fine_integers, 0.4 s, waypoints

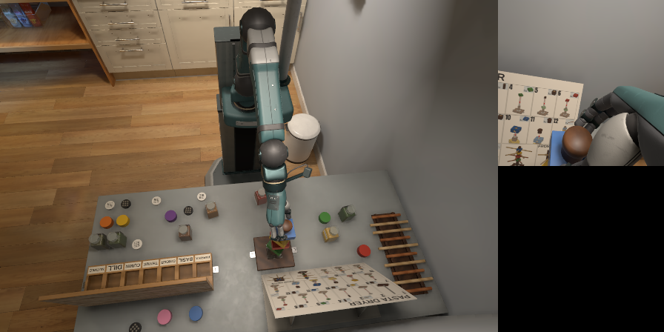R 659 48 339, 17 36 -92, 89 -45 -2, 49, tips 13 15 124, 21 79 125, 5 79 125. Base. Camera 896 -115 1115, -50 9 -86, 12 99 3
65857,4790,33898,-24494,-14995,-4965,4946,1342,1454,12424,2113,7926,12532,473,7874,12475,0,0,0

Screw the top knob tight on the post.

66082,4551,34862,-23893,-17602,-3319,4787,1439,1483,12461,2113,7826,12532,373,7868,12575,1,0,-1
